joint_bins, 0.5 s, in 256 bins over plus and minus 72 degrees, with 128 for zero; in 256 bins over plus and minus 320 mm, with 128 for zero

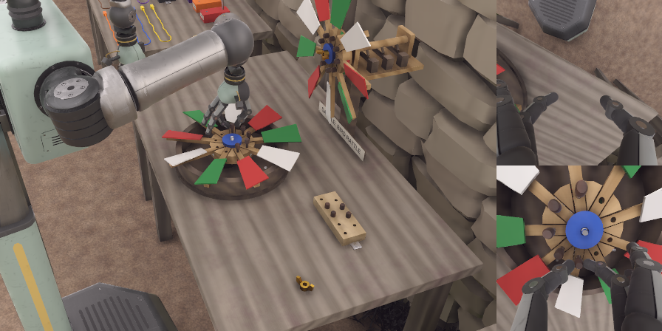R joints 100 0 -115 74 -68 19 0, 551 33 108, -5 2 -100, -97 26 5, 12, tips 0 -16 145, 23 78 145, 0 14 147, -23 81 144. L joints 114 74 -119 135 -78 1 74, 362 322 142, 1 -6 -100, -24 97 -6, 65, tips 0 42 145, 23 -103 129, 0 -41 146, -23 -102 129. Torso joints 747. Base. Camera -103 -1148 1049, 40 66 -63, 86 -51 1

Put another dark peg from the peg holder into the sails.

128 128 128 128 128 128 128 37 128 127 128 128 130 127 128 130 128 128 130 127 128 128 128 128 128 128 128 133 128 128 128 128 128 128 128 128 128 128 128 128 128 128 128 128
